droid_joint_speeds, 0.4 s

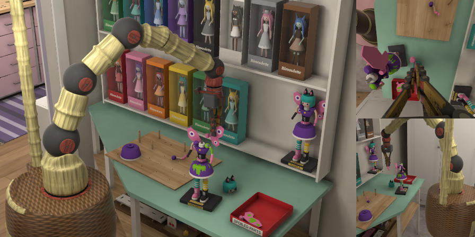R joints -4 23 21 80 -3 55 66, 676 38 1053, 2 -4 -100, 86 50 -1, 2. Torso joints 253. Base. Camera -323 -1654 2064, 40 81 -44, 90 -44 -1

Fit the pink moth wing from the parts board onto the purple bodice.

[0.25, -0.25, 0.00, 0.19, 0.00, 0.04, -0.37, 1.00, 0.000, 0.000, 0.000, 0.000]
